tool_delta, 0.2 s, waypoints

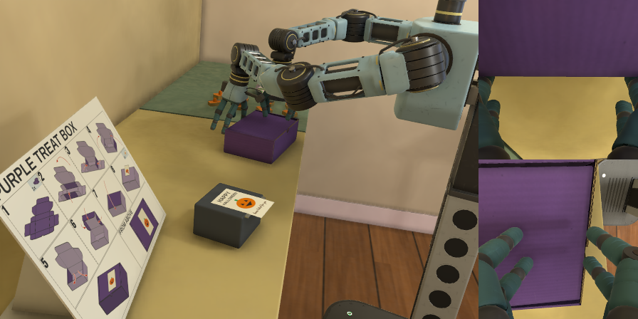R 162 443 1409, 6 100 -3, 91 -6 -41, 64, tips 19 -44 133, 19 37 133, -19 36 133, -19 -37 133. L 9 489 1406, -14 99 7, -41 0 -91, 112, tips 19 73 127, 19 -71 128, -19 -73 127, -19 73 127. Base. Camera 1406, 3 40 92, 100 -8 0

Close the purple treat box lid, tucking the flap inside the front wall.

R500502481499501500533t500487498i500521498m500521498r500480498 L501500500500500500499t500500500i500498499m500500500r500500500 B500500500
